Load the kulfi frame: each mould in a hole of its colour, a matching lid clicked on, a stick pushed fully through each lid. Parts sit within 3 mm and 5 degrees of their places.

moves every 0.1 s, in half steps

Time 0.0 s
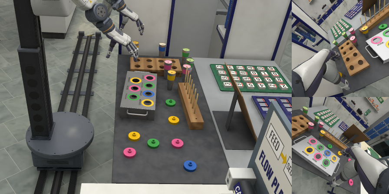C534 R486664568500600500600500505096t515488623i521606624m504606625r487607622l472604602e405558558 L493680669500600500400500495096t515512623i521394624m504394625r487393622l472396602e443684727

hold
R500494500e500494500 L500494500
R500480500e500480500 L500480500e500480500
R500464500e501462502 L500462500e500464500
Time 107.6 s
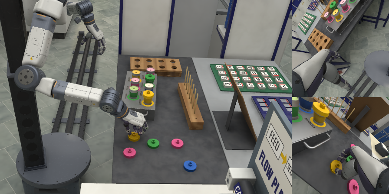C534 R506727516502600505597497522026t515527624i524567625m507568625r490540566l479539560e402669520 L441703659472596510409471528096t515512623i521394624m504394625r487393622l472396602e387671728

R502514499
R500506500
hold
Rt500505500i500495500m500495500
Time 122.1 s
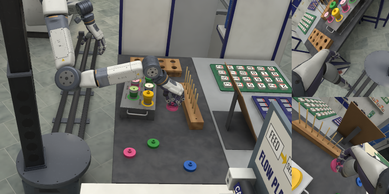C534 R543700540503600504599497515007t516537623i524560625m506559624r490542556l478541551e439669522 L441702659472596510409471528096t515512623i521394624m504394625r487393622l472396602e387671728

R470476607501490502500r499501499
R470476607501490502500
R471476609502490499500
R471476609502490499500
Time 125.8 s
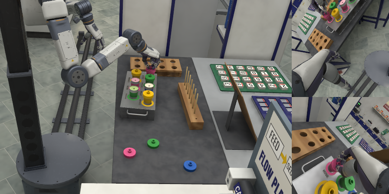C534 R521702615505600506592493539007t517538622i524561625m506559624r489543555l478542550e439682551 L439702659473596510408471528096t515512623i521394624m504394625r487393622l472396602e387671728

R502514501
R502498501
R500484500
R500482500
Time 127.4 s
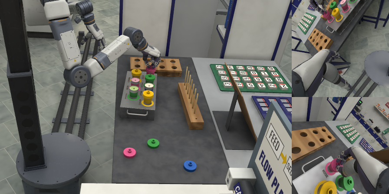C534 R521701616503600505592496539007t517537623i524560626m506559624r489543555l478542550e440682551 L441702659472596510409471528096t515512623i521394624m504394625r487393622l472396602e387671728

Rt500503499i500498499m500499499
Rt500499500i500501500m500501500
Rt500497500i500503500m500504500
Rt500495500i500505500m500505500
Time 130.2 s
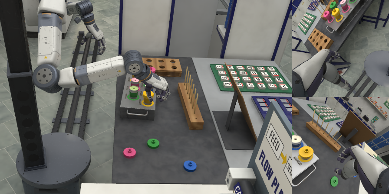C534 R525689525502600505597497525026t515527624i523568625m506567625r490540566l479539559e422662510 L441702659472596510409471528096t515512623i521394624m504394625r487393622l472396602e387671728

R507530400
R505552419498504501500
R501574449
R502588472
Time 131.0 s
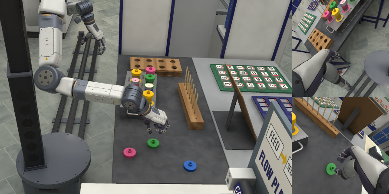C534 R526716507502600505597497522026t515527624i523568625m506567625r490540566l479539559e423666514 L441702659472596510409471528096t515512623i521394624m504394625r487393622l472396602e387671728

R501528502
hold
R500500500
hold
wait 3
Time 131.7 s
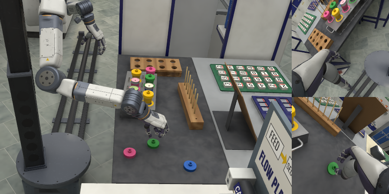C534 R527720507502600504597497522026t515527624i523568625m506567625r490540566l479539559e423667515 L441702659472596510409471528096t515512623i521394624m504394625r487393622l472396602e387671728

R499508498
R499518498
R498530501
R498536501
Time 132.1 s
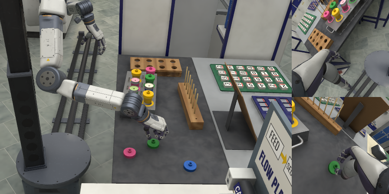C534 R526724507502600504597497522026t515527624i523568625m506567625r490540566l479539559e424667516 L441702659472596510409471528096t515512623i521394624m504394625r487393622l472396602e387671728

R498534501
R500526500
R499514498
hold
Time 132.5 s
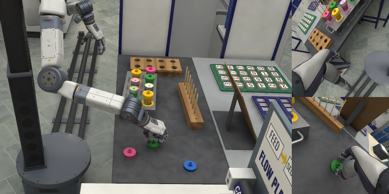C534 R526728507502600504597497522025t516527624i523568625m506567625r490540566l479539559e424669517 L440702659472596510409471528096t515512623i521394624m504394625r487393622l472396602e387671728

Rt499500500
R500504500t499505500i500494500m500494500
Rt499501500i500499500m500499500
Rt500506499i500497499m500497499r500500499l500500499
Rt501512497i500494498m500495498r500500497l500500497
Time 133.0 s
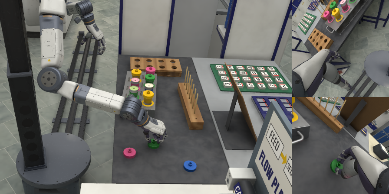C534 R526728507502600504597497522021t515529624i523565625m506564625r490540566l479539559e424669517 L440702659472596510409471528096t515512623i521394624m504394625r487393622l472396602e387671728

Rt501515496i499492498m500493498l501500497
Ri499494499r500500497
R500498500502500499500i499496499r500500497l501501498
R500484500t500507498m499496499l501500498
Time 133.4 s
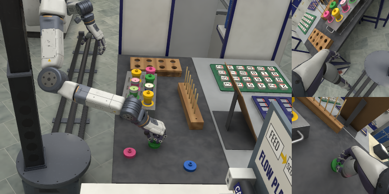C534 R526728507502600505597497522008t516537622i523561624m506560624r490540562l479540556e424669517 L441702659472596510409471528096t515512623i521394624m504394625r487393622l472396602e387671728

R500464500i500495499r500500497l500500498
R497436505t500508498r500501497l500500498
R492418515m500496499l500500498
R485414534500496500500m500495498r500501497l500501498
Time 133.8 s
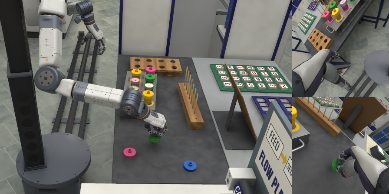C534 R526717508502600505597496522007t516538623i524560625m505560624r490540559l479540553e422666514 L441702659472596510409471528096t515512623i521394624m504394625r487393622l472396602e387671728

R480420552500492500500t500509497i499495498l500501498
R473430575501486502500m500494498r500501498e474496496
R467438590501484502500l500501499
R461446600501482502500
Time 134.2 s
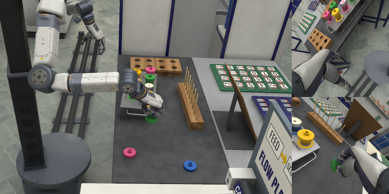C534 R521703521502600505595497530007t516537623i524559624m506559624r490541557l478541551e416665513 L441702659472596510409471528096t515512623i521394624m504394625r487393622l472396602e387671728

R460448602500482500500i499495499r500502499
R460448602502484499500
R461448600502484499500
R462446602502484501500
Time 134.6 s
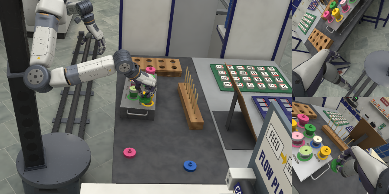C534 R513692542502600505591496540007t516537623i524559625m506559625r490543556l478542551e413665513 L441702659472596510409471528096t515512623i521394624m504394625r487393622l472396602e387671728

R462448602501482502500
R463454599500480500500e520504502
R464468595500480500500e521508506
R470506580502486501500e505514517
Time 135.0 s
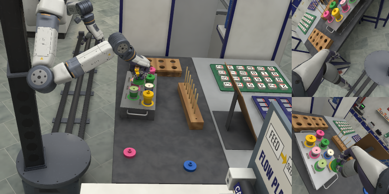C534 R505683561501600505585497552007t516537623i524559625m506559625r490543556l478542551e416666513 L441703659472596510409471528096t515512623i521394624m504394625r487393622l472396602e387671728

R476542560e487520525
R487558533
R493550512500500500500
R499528502
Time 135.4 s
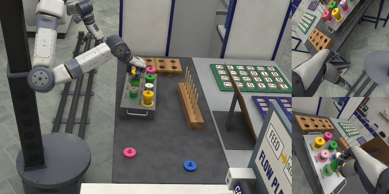C534 R502692570500600505584497554007t516537623i524559625m506559625r490543556l478542551e413669518 L441702659472596510409471528096t515512623i521394624m504394625r487393622l472396602e387671728

hold
hold
hold
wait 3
R498512499501500498500
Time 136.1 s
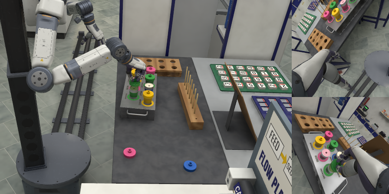C534 R502693570500600505584497554007t516537623i524559625m506559625r490543556l478542551e412669518 L441702659472596510409471528096t515512623i521394624m504394625r487393622l472396602e387671728

R496524499503500495500
R496530499
R498528499501500496500
R498528501
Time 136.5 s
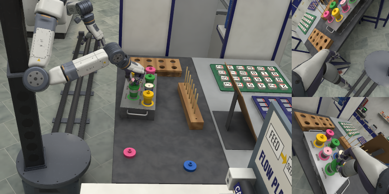C534 R501699570503600507584494554007t516537623i524559625m506559625r490543556l478542551e408670519 L441702659472596510409471528096t515512623i521394624m504394625r487393622l472396602e387671728

R500528500
R500526500
R500528500
R499534498
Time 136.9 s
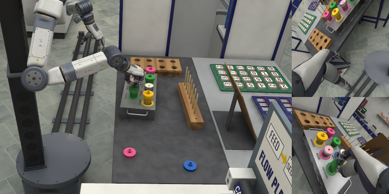C534 R501702570505600507584492554006t516538622i524559625m506559625r490543556l478542551e406670520 L440702659473596510409471528096t515512623i521394624m504394625r487393622l472396602e387671728

R499540498
R502540499
R502538499
R502526499
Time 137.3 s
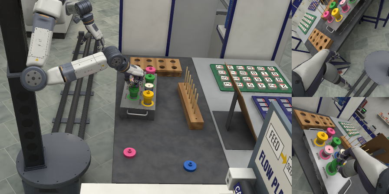C534 R501702570505600507584492554006t516538622i524560625m506559624r490543556l478542551e407670520 L440702659473596510408471528096t515512623i521394624m504394625r487393622l472396602e387671728

R502512499
R502496499
R502484499
R500482500
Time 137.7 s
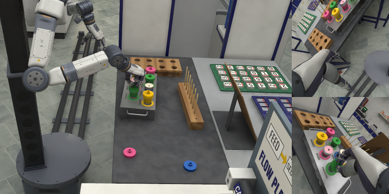C534 R502701570503600506584494554007t516537623i524559625m506559625r490543556l478542551e407670520 L441703659472596510409471528096t515512623i521394624m504394625r487393622l472396602e387671728

hold
hold
Rt501510497
hold
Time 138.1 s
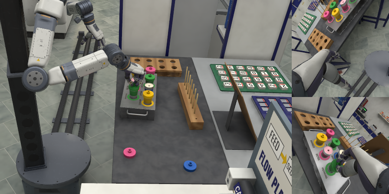C534 R501700570504600506584493554006t516537623i524559625m506559625r490543556l478542551e407670519 L441702659472596510409471528096t515512623i521394624m504394625r487393622l472396602e387671728

hold
hold
R500502500
R500508500
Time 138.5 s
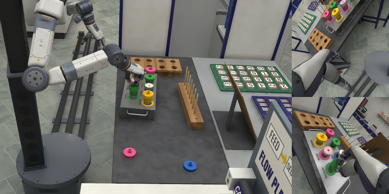C534 R501700570504600507584493554006t516538623i524559625m506559625r490543556l478542551e407670519 L441702659472596510409471528096t515512623i521394624m504394625r487393622l472396602e387671728

R500512500
R500512500t500508498i499496499m500496499
Rt500503499i500499499m500499499
Rt500499500i500501500m500501500
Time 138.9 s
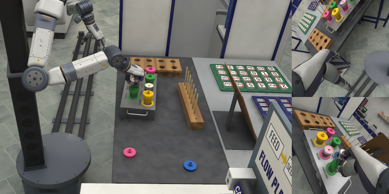C534 R501702570504600507584493554007t516537623i524560625m506560625r490543556l478542551e407670520 L441702659472596510409471528096t515512623i521394624m504394625r487393622l472396602e387671728

Rt500497500i500503500m500503500
Rt500495500i500505500m500505500
Rt499491501i500507500m500507500r500498504l501498502
Rt499489501i500505500l501497503
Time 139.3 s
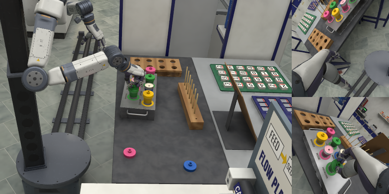C534 R501702570504600507584493554019t516532623i524566625m506565625r490542558l478541552e407670520 L441702659472596510409471528096t515512623i521394624m504394625r487393622l472396602e387671728

Rt498489501r500498507l500499504
R499500498t499491501m501501500l500499503
R499488498t499493501r500499504
R499470498t499495501l500500502
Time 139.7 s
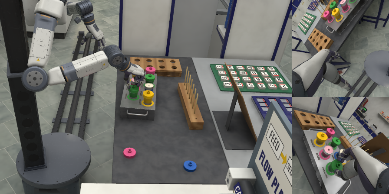C534 R501700570503600506584494554030t515522624i524567625m506567625r490540564l478539556e407670519 L441702659472596510409471528096t515512623i521394624m504394625r487393622l472396602e387671728

R501446489t500501500r500500502e513492488
R501436475t500504500r500500502l501500502
R502460445501506502500l501500502
R502496416501512502500t500503500
